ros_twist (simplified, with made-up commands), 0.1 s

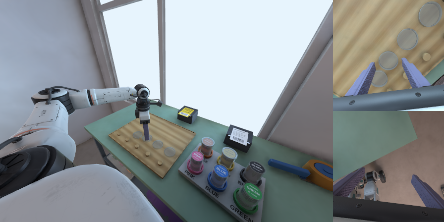R 330 -400 273, 0 0 -100, -42 -91 0, 128. L 380 506 53, 0 0 -100, -51 -86 0, 72. Base. Camera 131 66 503, 58 63 -52, 73 -68 0

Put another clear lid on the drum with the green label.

right_twist: {linear: {x: 0.000, y: 0.000, z: 0.000}, angular: {x: 0.00, y: 0.00, z: 0.00}}
right_gripper: {position: 0.128}
left_twist: {linear: {x: 0.000, y: 0.000, z: 0.000}, angular: {x: 0.00, y: 0.00, z: 0.00}}
left_gripper: {position: 0.072}
cmd_vel: {linear: {x: 0.000, y: 0.000}, angular: {z: 0.00}}
